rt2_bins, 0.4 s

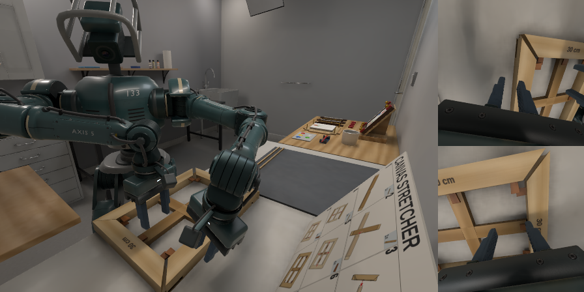R 410 117 81, 0 0 -100, 70 -72 0, 54. L 529 217 72, -23 -21 -95, -82 -49 31, 24. Base. Camera 850 170 422, -91 22 -35, 24 97 0

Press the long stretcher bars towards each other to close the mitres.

0 70 112 126 127 128 140 129 117 158 132 131 100 51 130 128 128 128
